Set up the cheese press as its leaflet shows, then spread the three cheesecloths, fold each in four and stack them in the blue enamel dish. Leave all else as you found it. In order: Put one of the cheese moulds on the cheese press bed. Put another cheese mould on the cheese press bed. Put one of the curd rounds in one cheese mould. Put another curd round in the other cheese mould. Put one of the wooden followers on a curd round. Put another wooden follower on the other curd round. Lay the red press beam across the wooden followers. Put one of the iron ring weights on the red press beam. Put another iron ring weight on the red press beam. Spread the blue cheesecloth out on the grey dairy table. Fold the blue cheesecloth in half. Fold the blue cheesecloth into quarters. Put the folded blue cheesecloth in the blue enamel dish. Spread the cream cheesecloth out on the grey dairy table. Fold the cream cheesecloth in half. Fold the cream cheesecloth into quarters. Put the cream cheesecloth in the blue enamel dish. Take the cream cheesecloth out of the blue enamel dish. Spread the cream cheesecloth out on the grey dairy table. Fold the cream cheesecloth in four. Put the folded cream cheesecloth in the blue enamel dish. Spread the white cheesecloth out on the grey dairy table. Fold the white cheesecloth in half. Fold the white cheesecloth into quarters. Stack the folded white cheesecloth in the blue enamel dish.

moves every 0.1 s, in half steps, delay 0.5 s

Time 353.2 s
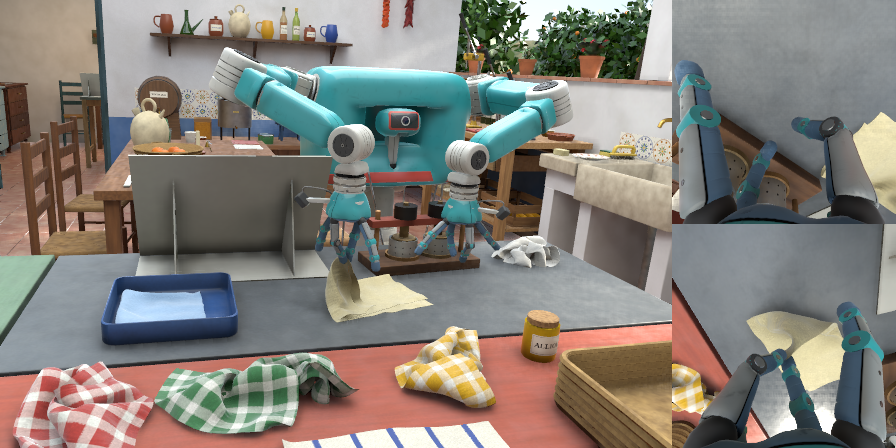C515 R508587509501600499572500569000t500494625i575500622m500504627r425500622e450507546 L571595550500600500527500404027t500520623i595500610m500480623r404500609e625515589

R488532532
R492524525
R493518519
R495508511
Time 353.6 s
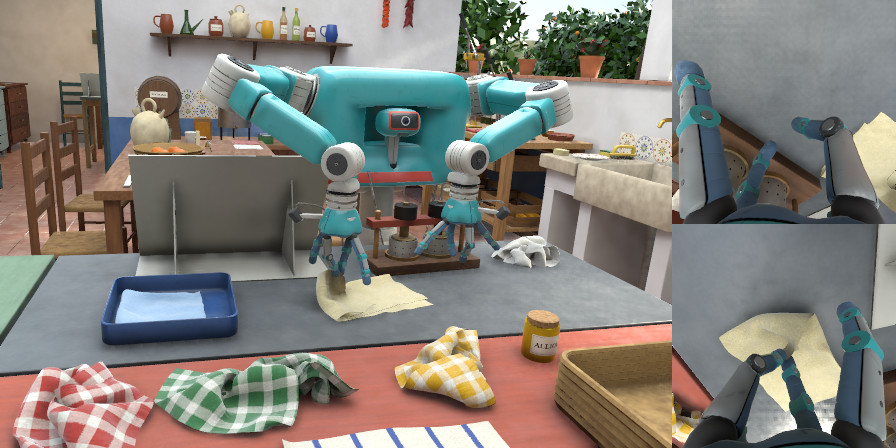C515 R505597517500600499572500569000t500494625i575500622m500504627r425500622e447511546 L571595550500600500527500404027t500520623i595500610m500480623r404500609e625515589

hold
hold
hold
hold
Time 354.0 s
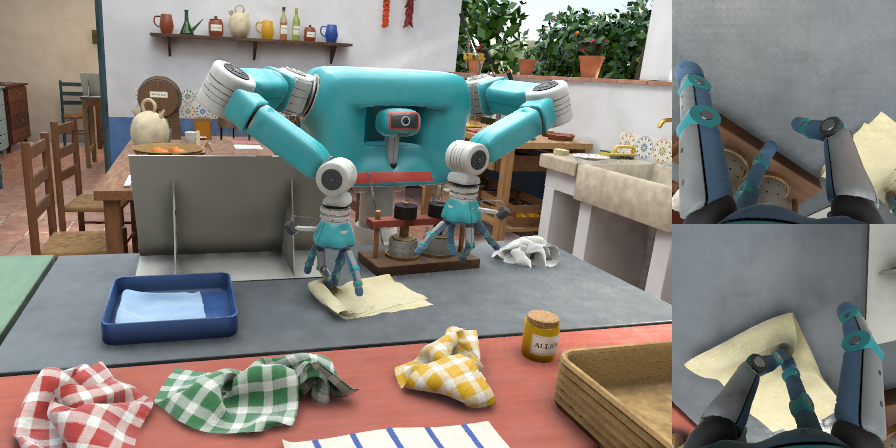C515 R503604523500600500573500568000t500494625i575500622m500504627r425500622e445514547 L571595550500600500527500404027t500520623i595500610m500480623r404500609e625515589

Rt500528477i503500499m500456460r497500499
Rt500512489i510500495m500475480r490500495
Rt500493497i515500491m500500493r483500489
Rt500488499m500516498r485500490
Rt500486500i511500492m500517495r489500492
Rt500490501i508500494
